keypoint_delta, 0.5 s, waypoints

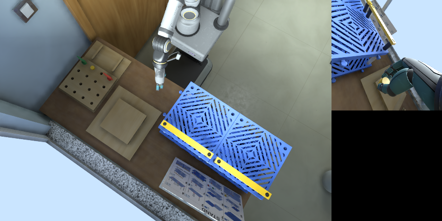R -27 988 358, -1 100 0, -17 0 -98, 16, tips 13 25 104, 17 52 104, 3 56 105. Base. Camera 1264, 0 98 22, 100 1 0

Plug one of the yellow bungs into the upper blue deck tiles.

R694497417494500485509500514t500515495i499493498m500492497 B500500500
